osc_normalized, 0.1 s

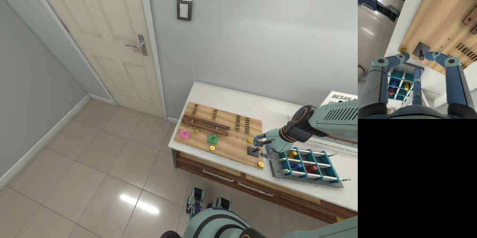R 343 -78 926, 0 0 -100, 100 4 0, 39, tips 0 -27 146, 24 14 147, -24 14 147. Base. Head 19 58. Camera 40 233 1473, 51 18 -84, 33 -94 0

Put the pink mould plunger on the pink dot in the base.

[0.000, 0.173, -0.002, 0.000, -0.005, -0.011, 0.45, 0.000, 0.000, 0.000, 0.000, 0.000, 0.000, 0.000, 0.000, 0.000, 0.000, 0.000, 0.000, 0.000, 0.000]
